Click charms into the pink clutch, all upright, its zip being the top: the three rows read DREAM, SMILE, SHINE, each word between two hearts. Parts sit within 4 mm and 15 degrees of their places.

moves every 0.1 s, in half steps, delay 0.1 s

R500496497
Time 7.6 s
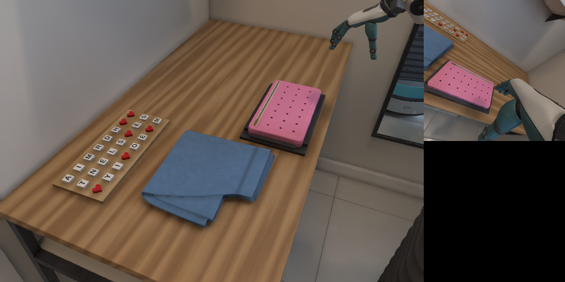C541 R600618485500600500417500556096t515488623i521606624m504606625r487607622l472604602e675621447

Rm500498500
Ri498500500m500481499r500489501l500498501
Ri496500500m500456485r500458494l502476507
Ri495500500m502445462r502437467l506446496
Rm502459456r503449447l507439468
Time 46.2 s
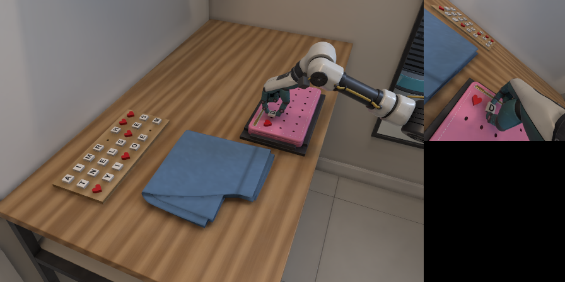C541 R545663472498600499409498540010t515528624i515563625m507545563r490543556l478542551e637639427

hold
R501496496
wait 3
R501498498
R501500498
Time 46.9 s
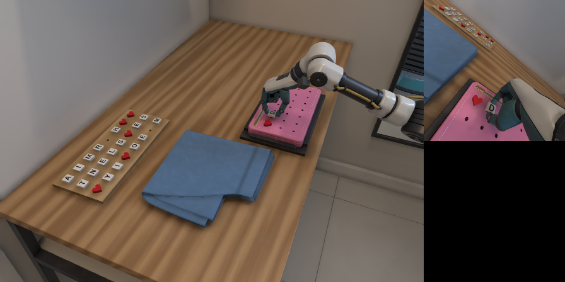C541 R545663472498600499409498540010t515528624i515563625m507545563r490543556l478542551e637640427

R501504498
R501506498500502500500
R501506498
R502504497
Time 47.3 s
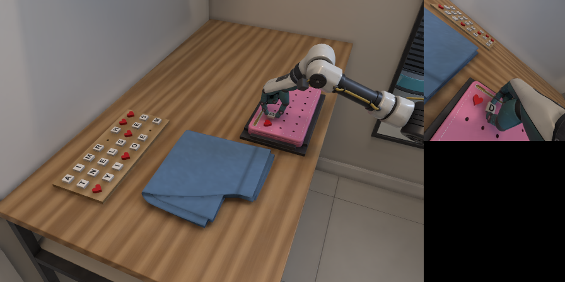C541 R545664472498600499409499541010t515528624i515563625m507545563r490543556l478542551e636640427

hold
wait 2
Rt501504499i501496499
Rt500499500i500499500
Rt500498500i500502500
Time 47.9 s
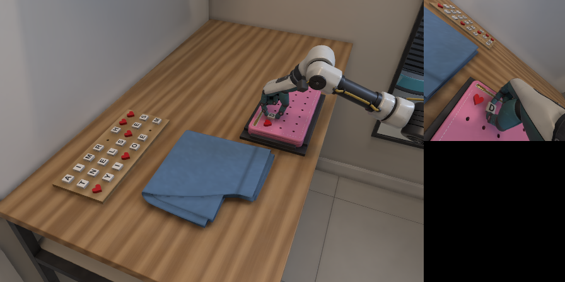C541 R545665472498600499409498541011t515528624i515563626m507545563r490543556l478542551e637641427

Rt500496500i500504500
Rt500495500i500506500m500500502r500499502l500499501
Rt501497500m500500504r500500504l501497503
Rm500500506r500499504l500499504
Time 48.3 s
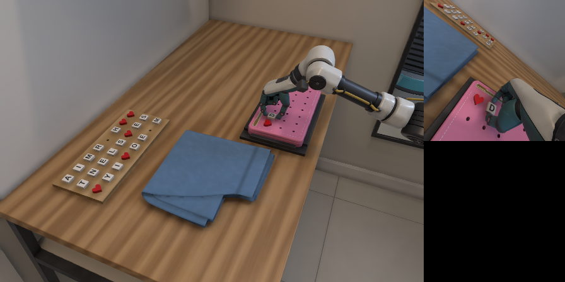C541 R545665472498600499409499541018t515523624i515568626m507545564r490542557l478541551e637641427

Rt500501500m499500506r500498506l501499506
R501488498m499500506r500498505l501499505
R501476498m500500502r500499504
R510470497m500500502l500500502
